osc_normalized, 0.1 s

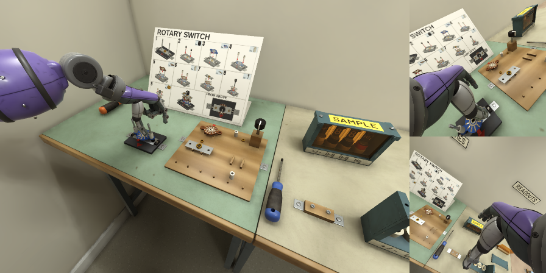R 415 -64 425, 0 0 -100, 100 0 0, 96, tips 15 -12 123, 21 106 124, 4 106 125, -13 107 122. L 492 347 67, -3 -18 -98, -95 30 -3, 38, tips 15 -10 125, 15 -84 125, 7 -44 74, -10 -41 66. Base. Head 25 42. Camera 180 36 395, 67 31 -67, 42 -91 0

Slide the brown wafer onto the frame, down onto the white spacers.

[0.000, 0.000, 0.000, 0.000, 0.000, 0.000, -1.00, 0.000, 0.000, 0.000, 0.000, 0.000, 0.000, 0.000, 0.000, 0.000, 0.000, 0.000, 0.000, 0.068, -0.085, -0.002, 0.025, 0.005, 0.192, 0.20, 0.000, 0.000, 0.000, 0.000, 0.000, 0.000, 0.000, 0.000, 0.000, 0.000, 0.000, 0.000, 0.000, 0.000, 0.000, 0.000, 0.000]
